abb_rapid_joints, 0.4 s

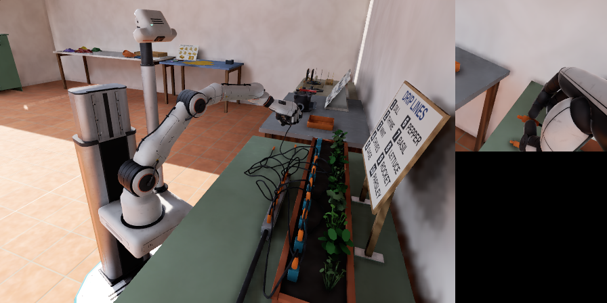R joints -89 42 55 -69 57 76, 212 859 931, 13 42 -90, 86 41 31, 0, tips 25 53 154, 26 79 156, 9 64 89, -14 61 79, -31 60 72. Torso joints 306. Base. Camera 882 -432 1420, -60 68 -43, 74 67 3
MoveAbsJ [-88.7,41.9,55.5,-68.8,57.0,75.7], vmax, fine, tool0;
g_MoveTo 0.0;
Set_thumb [24.8,53.3,154.1];
Set_index [25.9,79.4,156.4];
Set_middle [9.0,64.3,88.7];
Set_ring [-14.4,60.7,79.4];
Set_little [-31.3,59.5,72.2];
Set_torso [306.0];
Set_base [0.0,0.0,0.0];

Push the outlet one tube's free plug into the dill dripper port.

MoveAbsJ [-87.6,31.1,74.9,-95.8,52.8,86.7], vmax, fine, tool0;
g_MoveTo 0.2;
Set_thumb [26.8,63.3,149.1];
Set_index [28.0,69.4,151.4];
Set_middle [9.1,64.4,88.6];
Set_ring [-14.6,61.1,79.0];
Set_little [-30.7,59.5,72.2];
Set_base [-0.2,0.2,0.0];
